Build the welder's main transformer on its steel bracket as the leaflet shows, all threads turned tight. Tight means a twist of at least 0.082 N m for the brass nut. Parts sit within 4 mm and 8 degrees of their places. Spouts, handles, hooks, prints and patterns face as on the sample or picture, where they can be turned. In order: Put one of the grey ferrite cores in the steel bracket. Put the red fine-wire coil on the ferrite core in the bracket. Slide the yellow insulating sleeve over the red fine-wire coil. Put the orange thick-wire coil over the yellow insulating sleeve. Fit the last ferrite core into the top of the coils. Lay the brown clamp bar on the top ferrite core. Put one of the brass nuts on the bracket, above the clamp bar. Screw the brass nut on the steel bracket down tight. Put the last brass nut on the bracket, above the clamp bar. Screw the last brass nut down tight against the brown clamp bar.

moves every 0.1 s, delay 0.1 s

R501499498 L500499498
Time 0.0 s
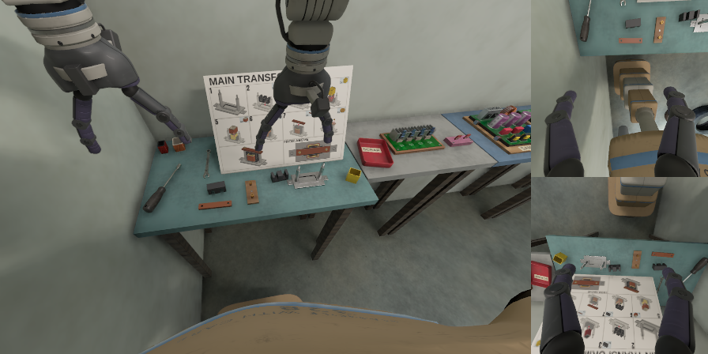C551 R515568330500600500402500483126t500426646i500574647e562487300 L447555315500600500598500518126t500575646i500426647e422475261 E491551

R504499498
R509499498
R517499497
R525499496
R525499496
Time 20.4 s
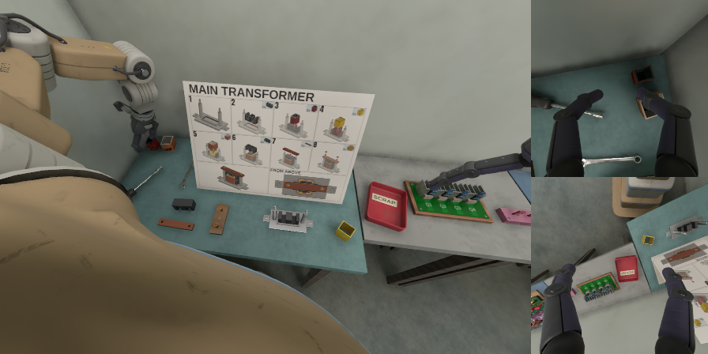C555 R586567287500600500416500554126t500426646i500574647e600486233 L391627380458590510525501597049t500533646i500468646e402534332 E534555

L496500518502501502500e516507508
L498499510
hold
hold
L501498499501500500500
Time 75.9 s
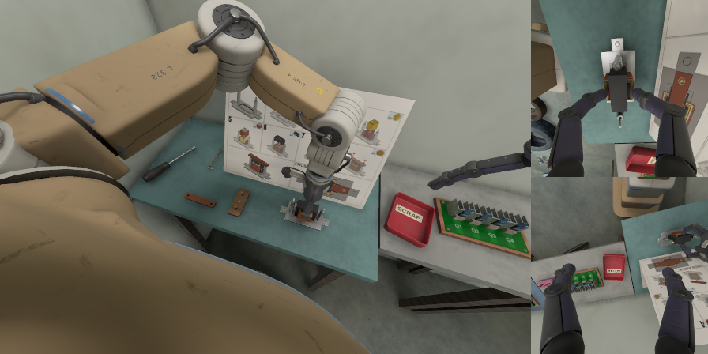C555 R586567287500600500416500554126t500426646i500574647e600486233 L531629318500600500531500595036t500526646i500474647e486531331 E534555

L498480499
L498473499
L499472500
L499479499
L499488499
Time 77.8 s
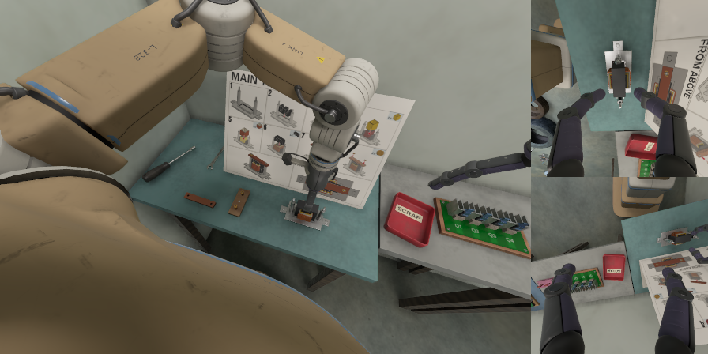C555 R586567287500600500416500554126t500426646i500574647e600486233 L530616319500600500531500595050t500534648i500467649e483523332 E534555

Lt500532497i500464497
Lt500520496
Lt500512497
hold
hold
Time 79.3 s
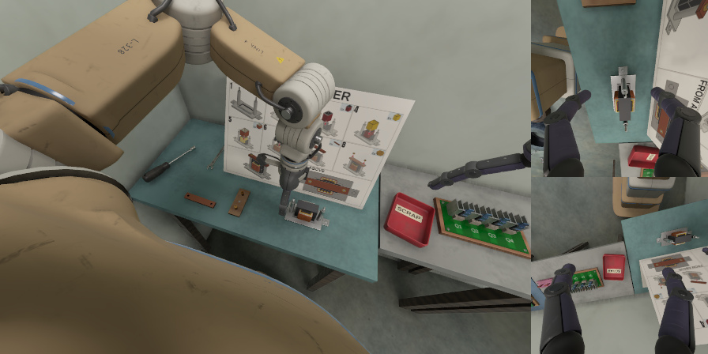C555 R586567287500600500416500554126t500426646i500574647e600486233 L514620321500600500532500595087t500554646i500451646e472524339 E534555

L459506505t500492500i500513487
L460506505t500492498i500512487
L460506505t500492495i500511491
L459506505t500492492i500509496e465503505
L460506505t500491489i500503499e463501504
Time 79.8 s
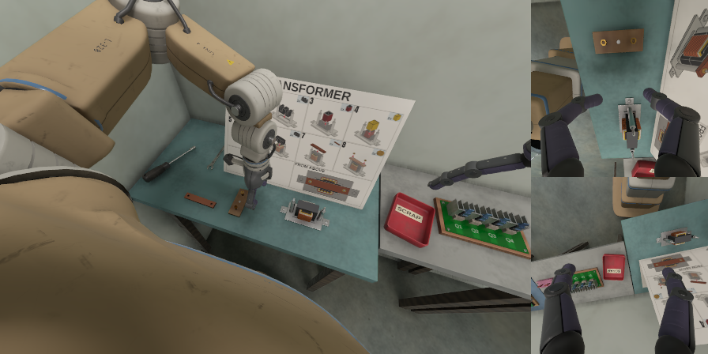C555 R586567287500600500416500554126t500426646i500574647e600486233 L493624324500600500532500595055t500542643i500471631e454527344 E534555

L461506505t500489488i500504499
L460506506500501501500t500490492
L460507505t500492496
L460506505t500494499i500501500
L461506505501500500500t500502503i500507497
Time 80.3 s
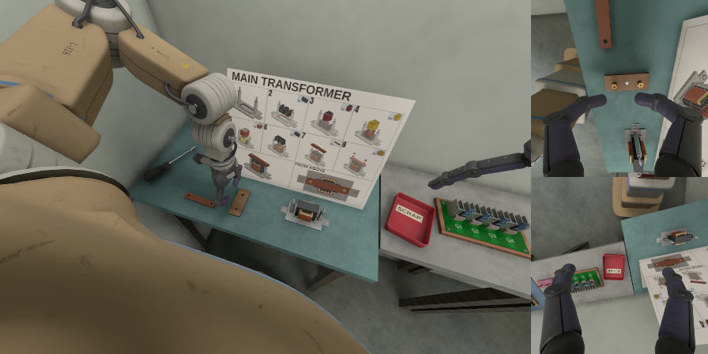C555 R586567287500600500416500554126t500426646i500574647e600486233 L473627327500600499533501594036t500528630i500475630e433529344 E534555

L460506505t500499500i500501500e451514487
L462506504t500499499e456513485
L463505504t500497498i500497502
L469505504i500498501
L476507503
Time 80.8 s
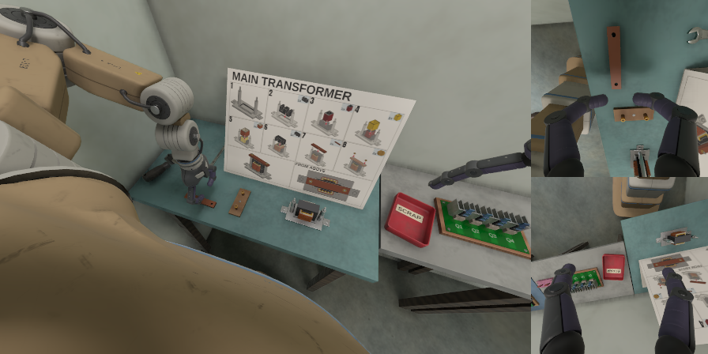C555 R586566287500600500416500554126t500426646i500574647e601486233 L453631330500600500533500594032t500526630i500477630e409534337 E534555

L483508502
L488508501
L492508500e493508495
L496506499500501500500
L499504498
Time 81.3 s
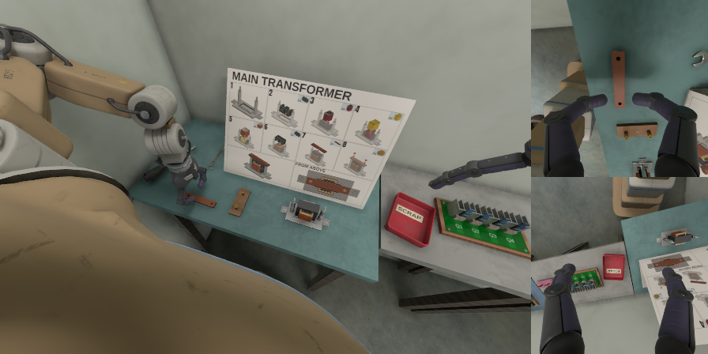C555 R587566287500600500416500554126t500426646i500574647e601486233 L445636331500600500533500594033t500525630i500476631e400537331 E534555

hold
hold
hold
L500499499
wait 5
L502498498
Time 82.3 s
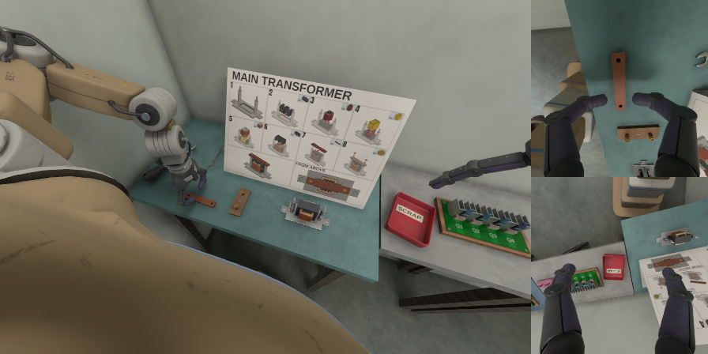C555 R587566287500600500416500554126t500426646i500574647e600486233 L445637331500600500534500594033t500525630i500476631e400538331 E534555

hold
hold
hold
L500504498
L500512499
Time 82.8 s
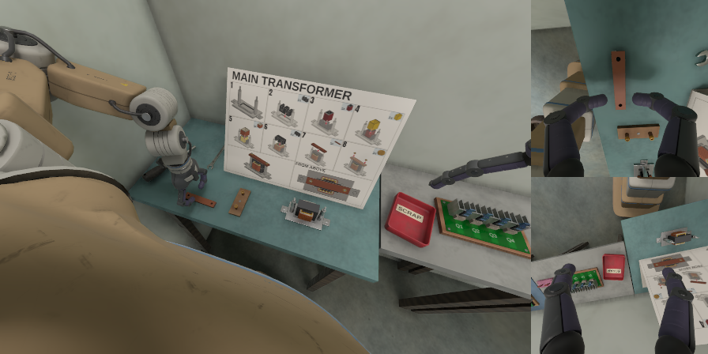C555 R587566287500600500416500554126t500426646i500574647e600486233 L446637331500600500534500594033t500525630i500476631e400538331 E534555

L500519499
L500522499
L500518498
L500511498e502509500
hold
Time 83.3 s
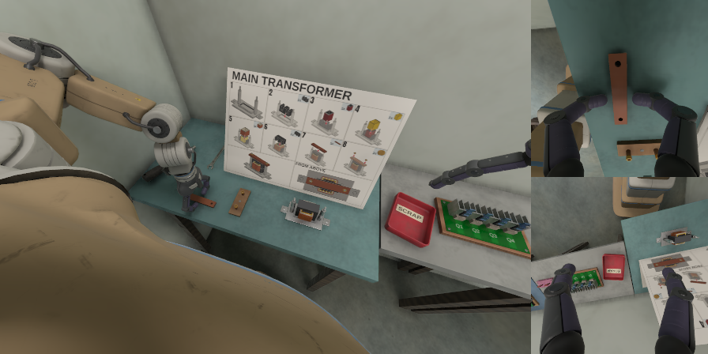C555 R587566287500600500416500554126t500426646i500574647e600486233 L446646331500600500534500594033t500525630i500476631e403542333 E534555

hold
hold
Lt500495500i500505500
L500499499
Li500505500
Lt500497500i500505500
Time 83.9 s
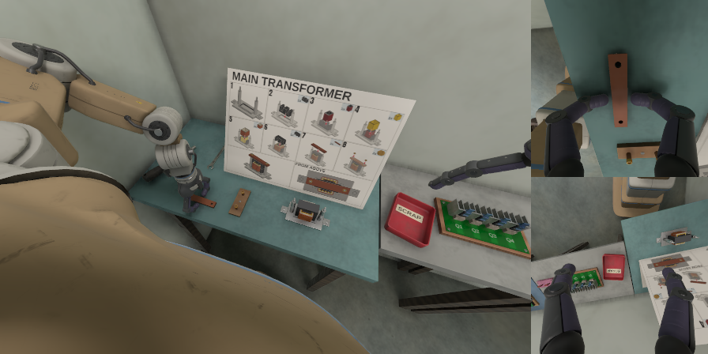C555 R587567287500600500416500554126t500426646i500574647e601486233 L446648331500600500534500594026t500522630i500479631e403543333 E534555

Li500505500
Lt500498500i500505500
Lt500497500i500505500
Lt500500499i500502499
Lt500498498i500504497
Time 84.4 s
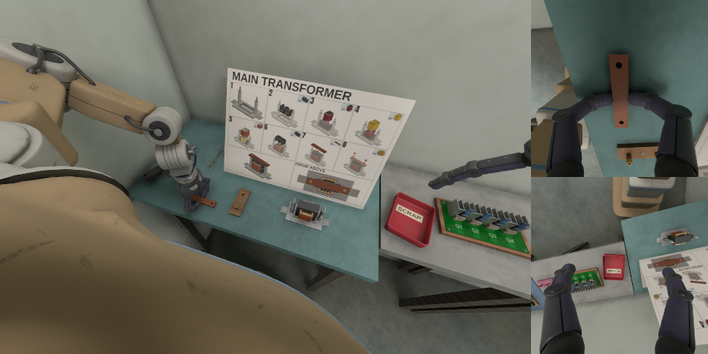C555 R587567287500600500416500554126t500426646i500574647e601486233 L445648331500600500534500594018t500519630i500484631e403543333 E534555

Lt500497498i500507496
Lt500496498i500506497
Lt500495498i500507497
hold
hold
L500492498
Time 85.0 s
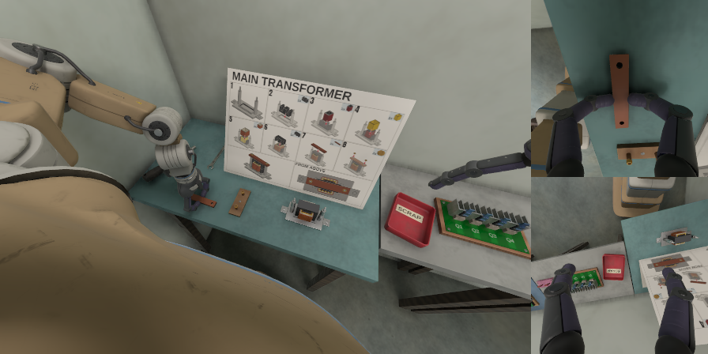C555 R587567287500600500416500554126t500426646i500574647e601486233 L445648331500600500534500594016t500519630i500485630e403543333 E534555

L500485498
L501473499
L503465499
L510464497500499501500
L520470495
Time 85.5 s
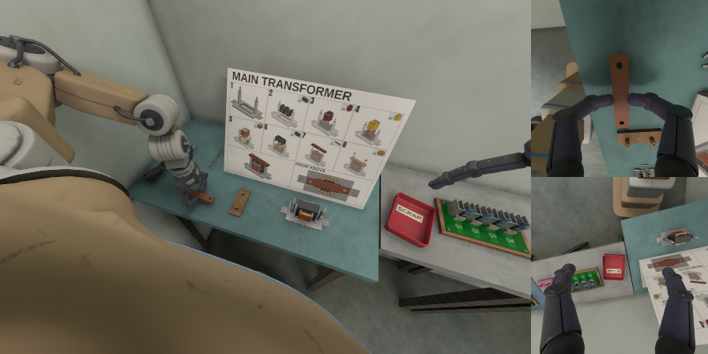C555 R587566287500600500416500554126t500426646i500574647e601486233 L446638331501600500534500594016t500519630i500485630e400540331 E534555

L534479493
L546485491
L552489490e559491527
Re499500501 L553489489e562487520
L554489489500499500500e565483515
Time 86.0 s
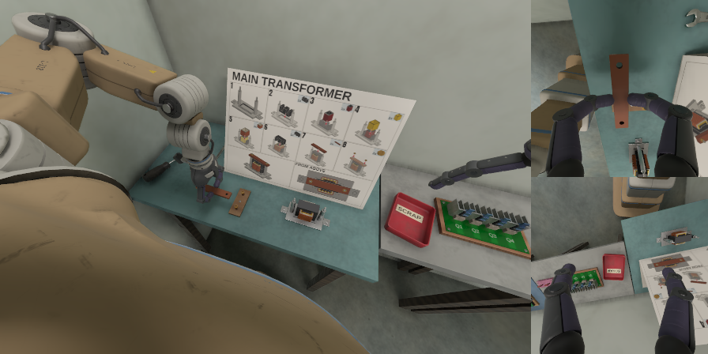C555 R587567287500600500416500554126t500426646i500574647e600486233 L464628328500600500533500594016t500519630i500485630e419536341 E534555

L553489489
L554489489
L553489489
L555489489e553488494
L555491490500499499500e552485489
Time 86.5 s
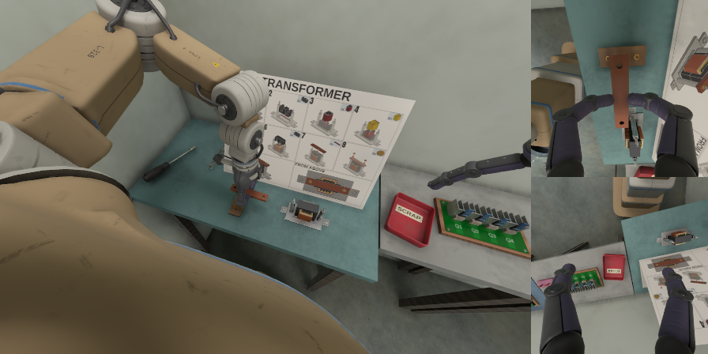C555 R586567287500600500416500554126t500426646i500574647e600486233 L491623324499600500532500595016t500519630i500485630e450530345 E534555

L553493490e549489485
L553494490
L551495490
L546497491
L537499492
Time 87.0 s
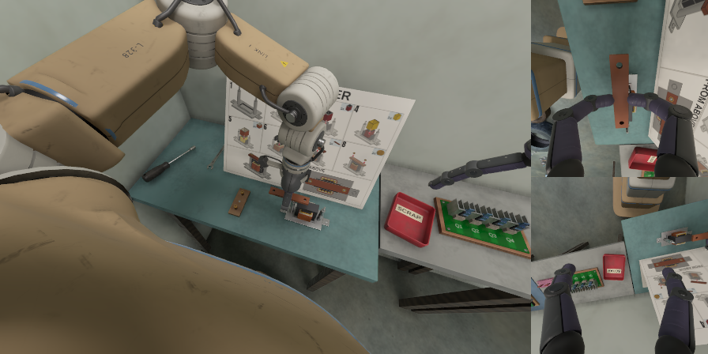C555 R586566287500600500416500554126t500426646i500574647e600486233 L519620319499600500532500595016t500519630i500485630e475526337 E534555

L526500494
L514503497
L505505498
hold
L498501500
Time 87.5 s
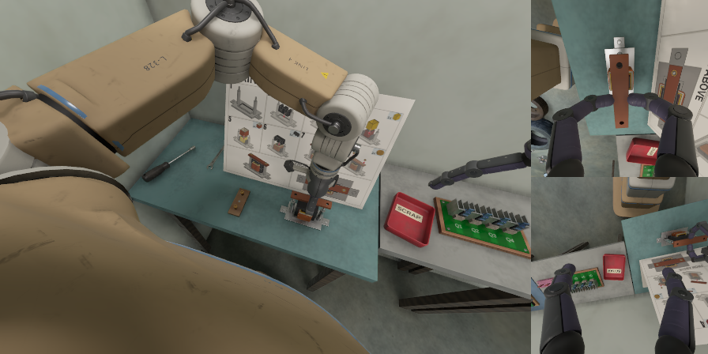C555 R586566287500600500416500554126t500426646i500574647e599486233 L531622317500600500532500595016t500519630i500485630e486528331 E534555

hold
hold
L499498499
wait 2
L498499500
hold
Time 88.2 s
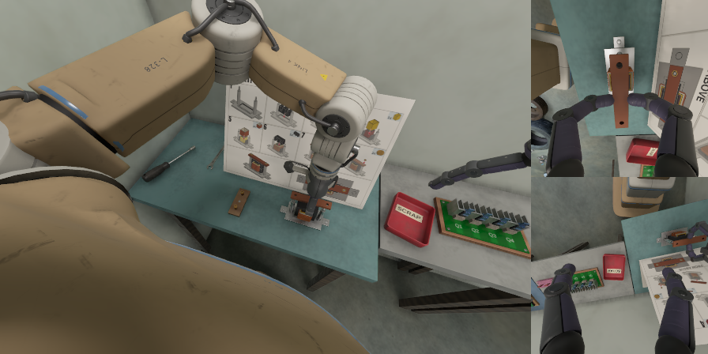C555 R586566287500600500416500554126t500426646i500574647e600486233 L531622317500600500532500595016t500519630i500485630e486528331 E534555

hold
hold
L498501499500499500500
L498505499
L498506499
L498505500
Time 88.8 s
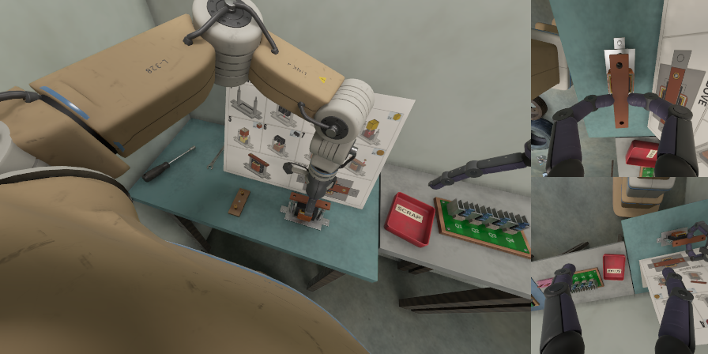C555 R586566287500600500416500554126t500426646i500574647e600486233 L531624317500600500531500595016t500519630i500485630e485529332 E534555

L498505500
L499506499
L499508498
L499510499
L499508499
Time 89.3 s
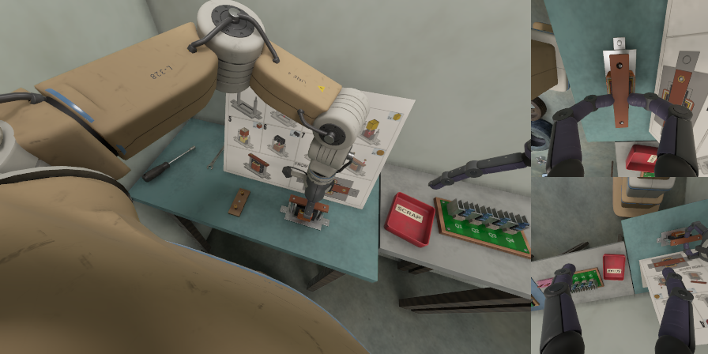C555 R586566287500600500416500554126t500426646i500574647e600486233 L531628318500600500531500595016t500519630i500486630e486532331 E534555

L499505499
hold
hold
hold
hold
hold
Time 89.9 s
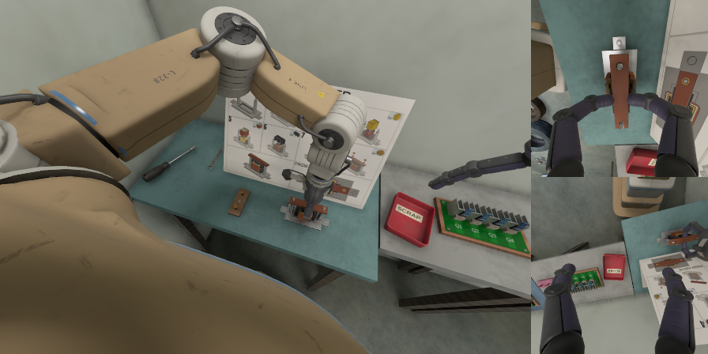C555 R586566287500600500416500554126t500426646i500574647e600486233 L531630318500600500531500595016t500518629i500485630e486534331 E534555

L498500499
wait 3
Lt500498499i500503499
Lt500501500i500501500
Lt500502500i500498500
Lt500504500i500496500
L499500500t500506500i500491500
Lt500506501i500490501
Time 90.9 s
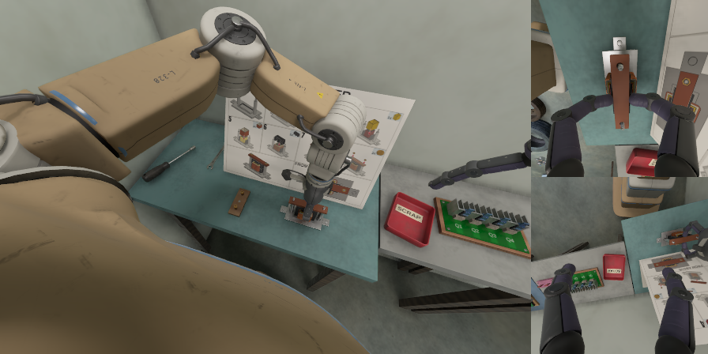C555 R586566287500600500416500554126t500426646i500574647e600486233 L531630318500600500531500595022t500522629i500483630e486534331 E534555

Lt500502501i500494501
hold
hold
Lt500499500
L499495499
L499490499
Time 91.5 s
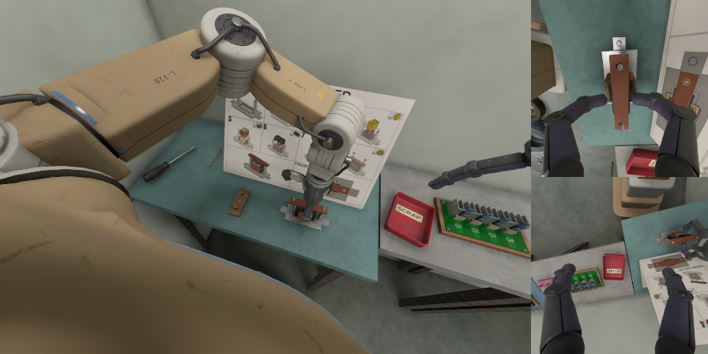C555 R586566287500600500416500554126t500426646i500574647e600486233 L531630318500600500531500595032t500525630i500476631e486534331 E534555

L497483499
L495476499500499500500
L488478500500497500500t500495500i500505500
L477487502500494500500
L465499503500491500500i500505500e475498515
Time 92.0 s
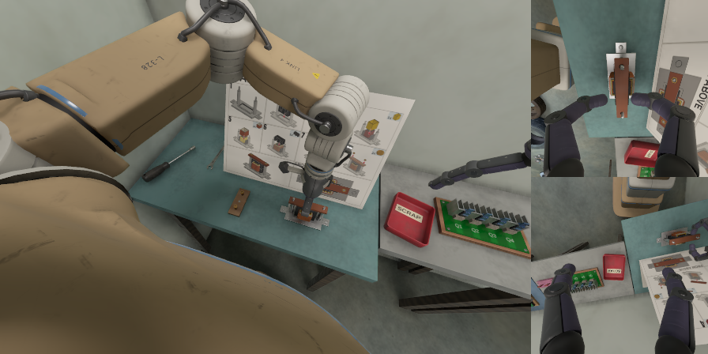C555 R586566287500600500416500554126t500426646i500574647e600486233 L528622318500600500528500596028t500522630i500478631e483529333 E534555

L454507505500488500500t500500499i500502499
L447511505499486500500t500499498i500505497
L446512505499485500500t500502500i500502499
L446511504500485501500t500499500i500505499
L446511504500486501500t500500501i500500501
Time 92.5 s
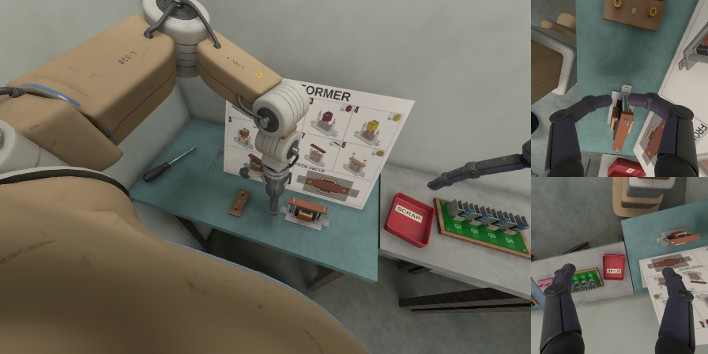C555 R586567287500600500416500554126t500426646i500574647e600486233 L504627320501600500505500600020t500520629i500483629e465531342 E534555

L449511504500487500500t500499501i500498502
L450511504500487500500i500497501e453507505
L459511503500488501500
L472512502500490501500i500499500
L484513501500493501500
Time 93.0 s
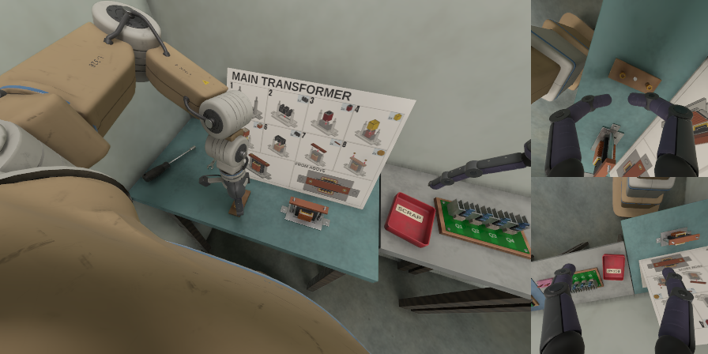C555 R586566287500600500416500554126t500426646i500574647e600486233 L480633322500600500482500598021t500519630i500482630e442535345 E534555

L493511500500495500500
L498507499
hold
hold
hold
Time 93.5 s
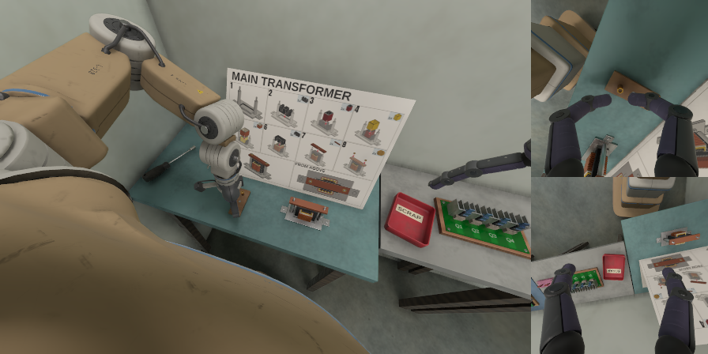C555 R586566287500600500416500554126t500426646i500574647e600486233 L476637323500600500476500597021t500519630i500482630e437539345 E534555

hold
hold
L502498498
hold
hold
L500498499
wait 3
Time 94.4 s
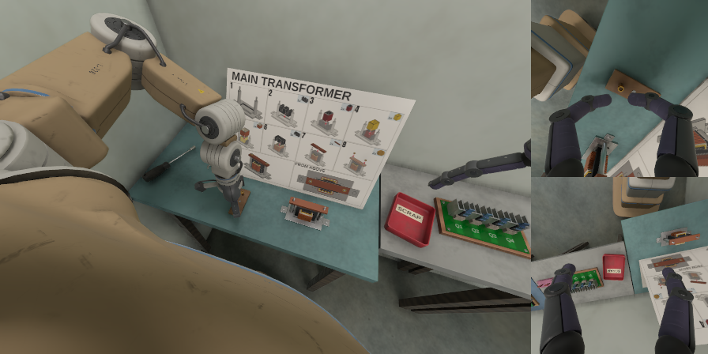C555 R586566287500600500416500554126t500426646i500574647e600486233 L477637323500600500476500597021t500519630i500482630e437539345 E534555

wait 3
L499503499500501500500
L498508499500502501500
L498510499500502500500
L499510499501502500500
L499508499
L500507499500501500500
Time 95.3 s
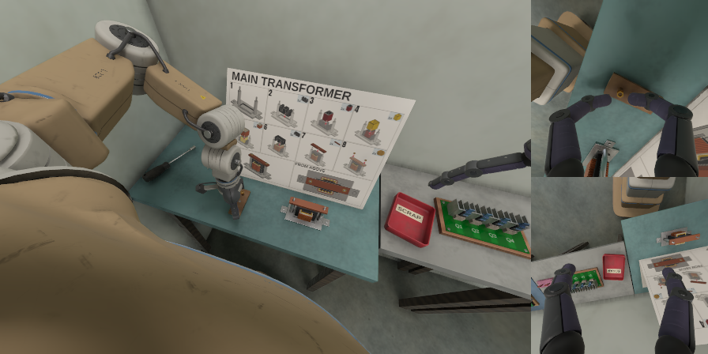C555 R586566287500600500416500554126t500426646i500574647e600486233 L476641323500600500479500598021t500519630i500482630e437542345 E534555

hold
hold
hold
Lt500495500i500505500
hold
Lt500495500
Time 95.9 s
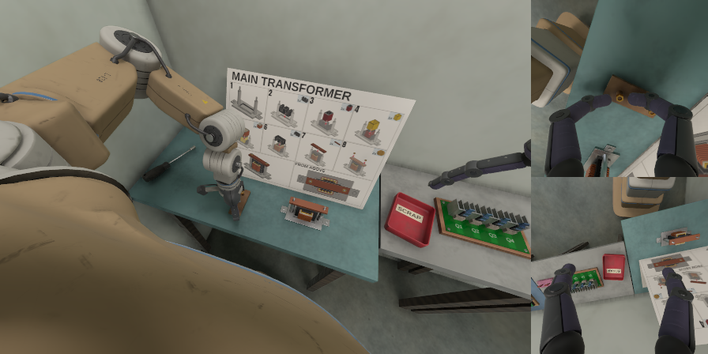C555 R586566287500600500416500554126t500426646i500574647e600486233 L476643323500600500480500598020t500519630i500482630e437543345 E534555

Lt500496500i500505500
Li500505500
Lt500497500i500505500
Lt500496500i500505500
Lt500500499i500502499
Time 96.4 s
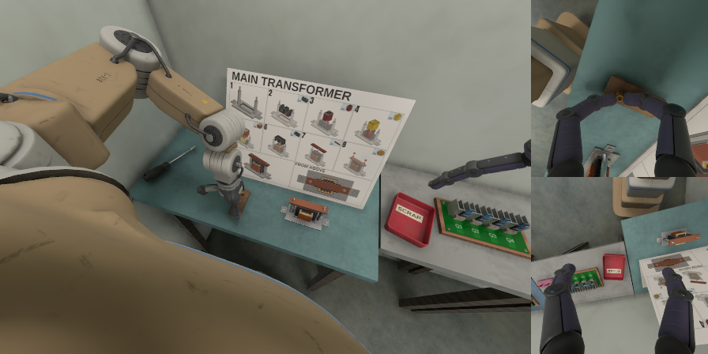C555 R586566287500600500416500554126t500426646i500574647e600486233 L476643323500600500480500598006t500512631i500490631e437543345 E534555

Lt500498498i500504497
hold
Lt500496498i500505497
Li500505498
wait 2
L500496498
L500492498
L500489499500499500500
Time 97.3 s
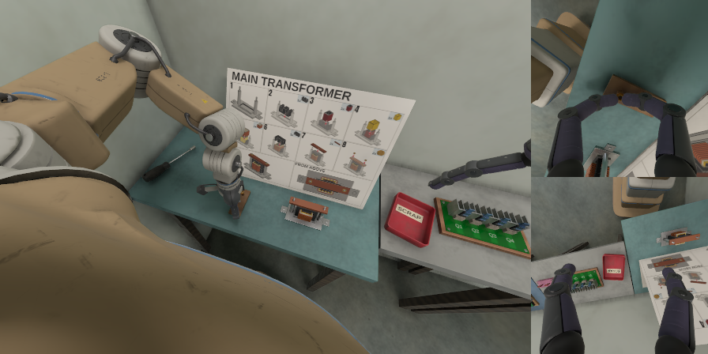C555 R586566287500600500416500554126t500426646i500574647e600486233 L476642323500600500480500598004t500511630i500491630e437543345 E534555

L500487499500497500500
L500481499500491500500
L503475498500483500500
L512475497500476501500e514482502
L523479495500472501500e527485502
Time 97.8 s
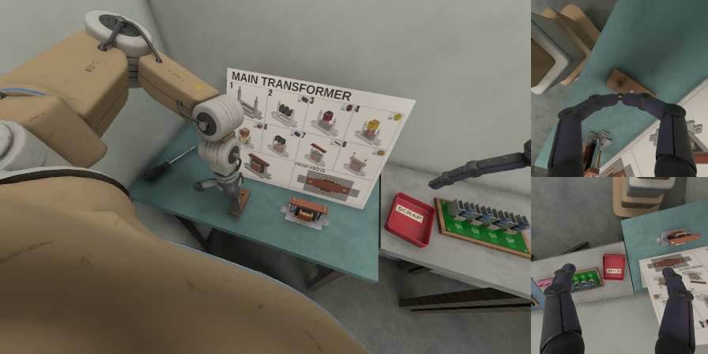C555 R586566287500600500416500554126t500426646i500574647e600486233 L477633323500600500463500593004t500511630i500491630e436538345 E534555

Re499501503 L537482494500468500500e538488500
L547484492500464500500
L552486491500461500500
L554486491500459500500e550487490
L552486491500460500500e549486485
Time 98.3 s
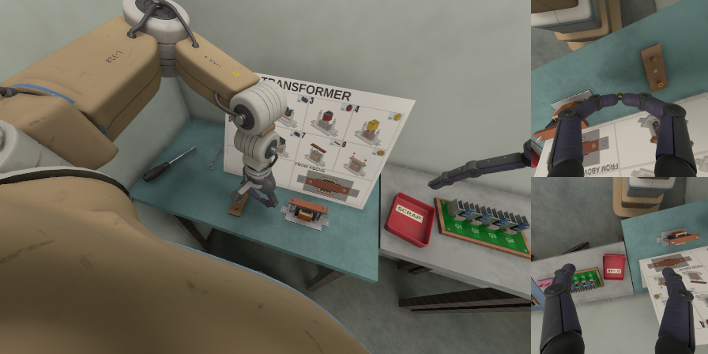C555 R586567287500600500416500554126t500426646i500574647e600486233 L499625320500600500416500554004t500511630i500491630e456532344 E534555

L552487491500460500500e544490484
L554490491500459499500e544492480
L553493492500460499500e542496477
L552495493500462499500
L546498493500465499500
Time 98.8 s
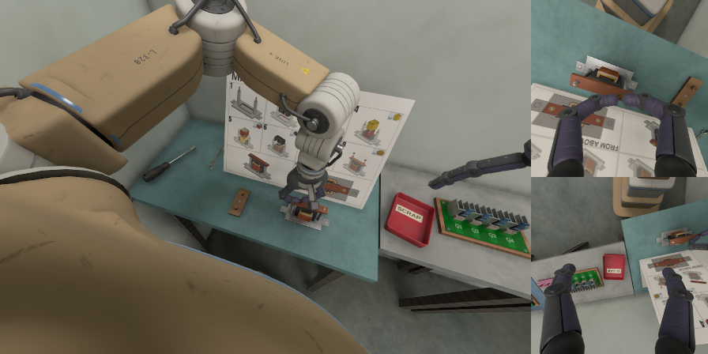C555 R586566287500600500416500554126t500426646i500574647e600486233 L526620317499600500401499486004t500511630i500491630e480526335 E534555

L538500494501471499500
L526502495501479499500
L514504497501488499500
L505506499500495499500
hold
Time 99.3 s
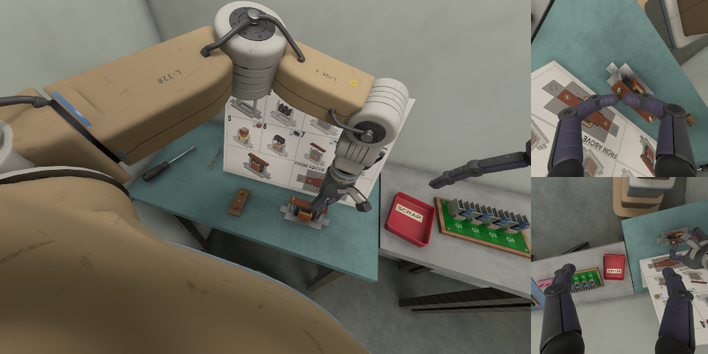C555 R586566287500600500416500554126t500426646i500574647e599486233 L541622314499600500414500449004t500511630i500491630e493531325 E534555

hold
L498499500
hold
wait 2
L498499500
L497499500
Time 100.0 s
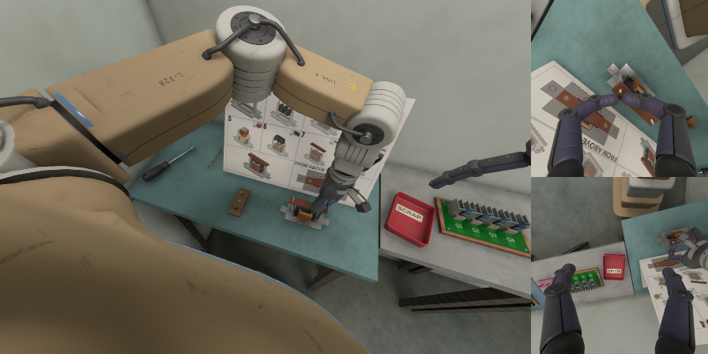C555 R586566287500600500416500554126t500426646i500574647e599486233 L542623315500600500414500449004t500511630i500491630e493532325 E534555

hold
hold
L498499499
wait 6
L499500500
L500502500
L500503499
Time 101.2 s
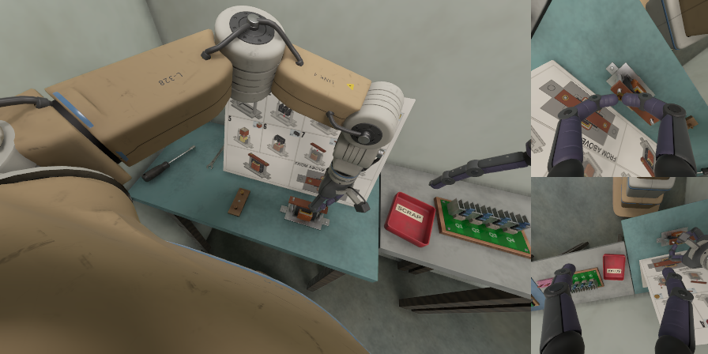C555 R586566287500600500416500554126t500426646i500574647e599486233 L541623315500600500414500449004t500511630i500491630e493532325 E534555

L499502499
L498502499
L498502500
L499502499
L499502499
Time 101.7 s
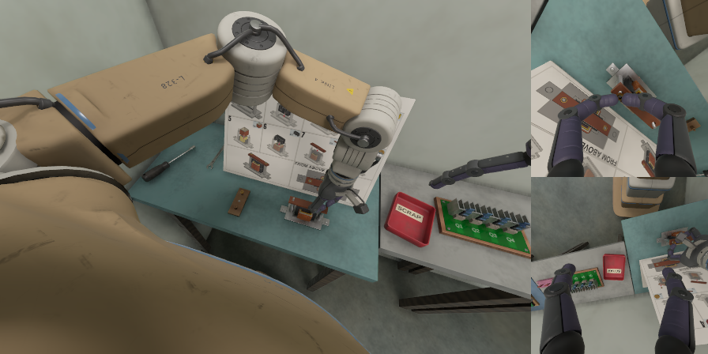C555 R586566287500600500416500554126t500426646i500574647e599486233 L541625315500600500414500449004t500511630i500491630e493533325 E534555

hold
hold
hold
L498499500500513500500
L498499500500528500500
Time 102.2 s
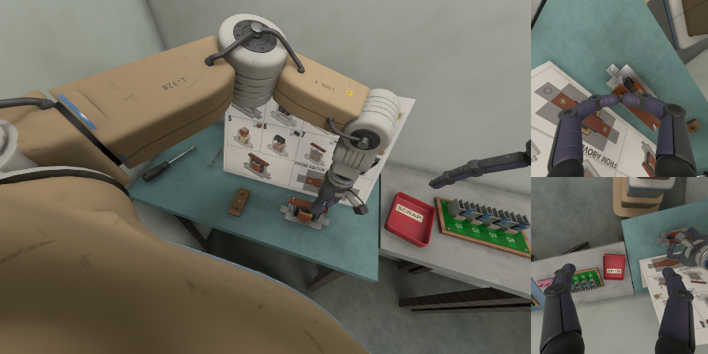C555 R586566287500600500416500554126t500426646i500574647e599486233 L542626315500600500414500449004t500511630i500491630e494534325 E534555

L498499500501542500500e504488495
L498499500501551500500
L498499500500555500500
L498499499500556500500t500498499i500506496
L498499500500556500500
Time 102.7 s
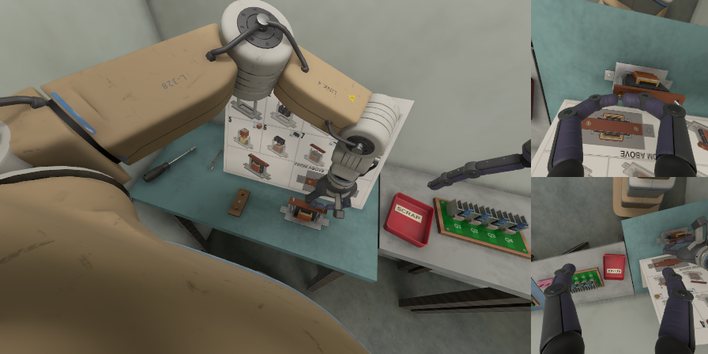C555 R586567287500600500416500554126t500426646i500574647e600486234 L542627315500600500402500521004t500511630i500491631e495530324 E534555

L498499500500557500500
L498499500500557500500
L498499500500556500500e501497498
L498499500500556500500e499504502
L498499500500557500500e499505502
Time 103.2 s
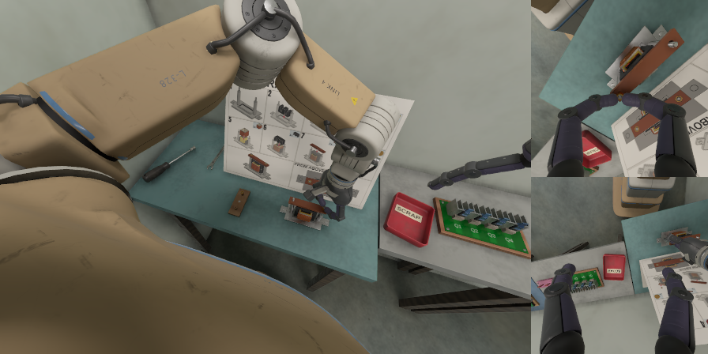C555 R586567287500600500416500554126t500426646i500574647e600486234 L541626315500600500465500594004t500511630i500491630e496525322 E534555

L498499500500558499500
L499499500500557499500e500499500
L499499501501556500500e500502501
L499499501501556500500
L499499500500557500500e501501499
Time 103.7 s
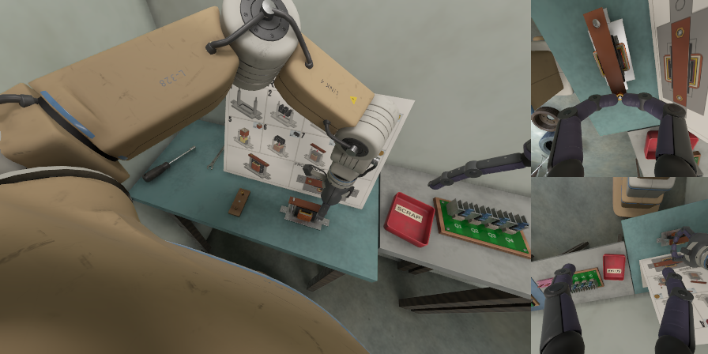C555 R586567287500600500416500554126t500426646i500574647e600486234 L541627315500600500561500580004t500511630i500490630e496526322 E534555

L499499500500557500500e499504502
L499499500500556499500
L499499500500556499500e500499500
L499499500500557500500e501501499
L499499500500557500500e501502499
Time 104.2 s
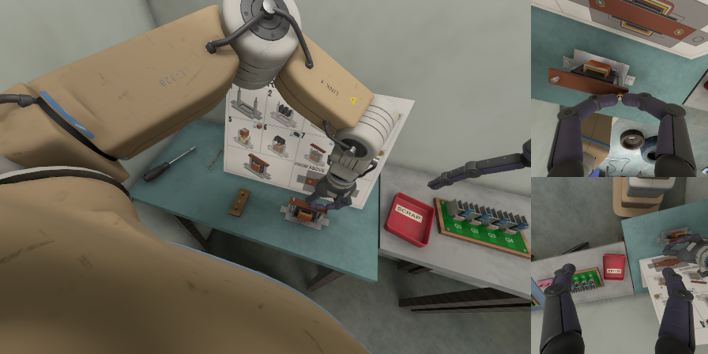C555 R586567287500600500416500554126t500426646i500574647e600486234 L541627315500600500600500491004t500511630i500490630e496525322 E534555

L499499499500557500500e501502499
L499499499500557500500e501501499
L499499499500556500500e500504501
L499499499500555500500i500505497
L499499499500549500500t500499500i500502499
